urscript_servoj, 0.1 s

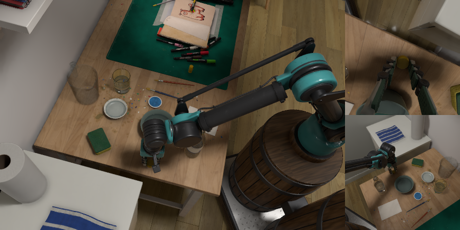R joints -83 43 127 0 90 -78, 304 679 769, 0 0 -100, 33 94 0, 30. Camera -72 840 1873, 44 -24 -87, -31 -95 11
servoj([-1.4410, 0.7589, 2.2135, 0.0018, 1.5674, -1.3596])
rq_move(188)

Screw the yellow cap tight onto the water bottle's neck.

servoj([-1.4419, 0.7200, 2.1556, 0.0023, 1.5689, -1.4460])
rq_move(255)
